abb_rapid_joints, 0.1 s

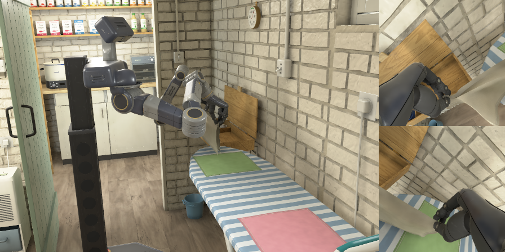R joints 34 77 -69 108 48 -98 60, 504 -110 221, 0 0 -100, 100 -1 0, 0, tips 17 33 123, 24 46 124, 7 47 122, -10 43 56, -22 42 51. L joints 17 52 -36 108 20 -114 30, 504 132 220, -1 0 -100, -100 0 1, 0, tips 16 -31 123, 24 -44 123, 6 -43 123, -10 -43 56, -22 -41 51. Torso joints 568. Base. Camera -8 -1669 651, 22 94 -26, 97 -24 -3
T_ROB_R: MoveAbsJ [33.9,77.1,-68.6,107.7,48.3,-97.8,60.4], vmax, fine, tool0;
T_ROB_R: g_MoveTo 0.0;
T_ROB_R: Set_thumb [16.6,33.3,123.1];
T_ROB_R: Set_index [24.0,45.6,124.1];
T_ROB_R: Set_middle [7.3,47.1,122.2];
T_ROB_R: Set_ring [-10.0,43.3,55.8];
T_ROB_R: Set_little [-21.9,42.1,51.1];
T_ROB_L: MoveAbsJ [17.2,51.9,-35.7,108.4,19.8,-114.3,30.4], vmax, fine, tool0;
T_ROB_L: g_MoveTo 0.0;
T_ROB_L: Set_thumb [15.9,-31.0,123.0];
T_ROB_L: Set_index [24.4,-43.8,123.4];
T_ROB_L: Set_middle [6.2,-42.7,123.0];
T_ROB_L: Set_ring [-10.0,-43.0,55.9];
T_ROB_L: Set_little [-21.7,-41.4,50.8];
Set_torso [568.0];
Set_base [0.0,0.0,0.0];

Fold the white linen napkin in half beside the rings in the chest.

T_ROB_R: MoveAbsJ [34.0,77.1,-68.5,107.7,48.3,-97.8,60.3], vmax, fine, tool0;
T_ROB_R: Set_thumb [18.1,57.1,113.7];
T_ROB_R: Set_index [18.8,34.4,118.2];
T_ROB_R: Set_middle [5.5,40.1,118.1];
T_ROB_R: Set_ring [-10.0,43.0,55.7];
T_ROB_R: Set_little [-21.2,41.3,51.8];
T_ROB_L: Set_thumb [17.9,-54.6,114.0];
T_ROB_L: Set_index [18.5,-34.4,118.6];
T_ROB_L: Set_middle [4.1,-35.0,117.3];
T_ROB_L: Set_ring [-10.1,-43.2,55.8];
T_ROB_L: Set_little [-21.3,-41.4,50.7];
Set_base [0.0,59.4,0.0];
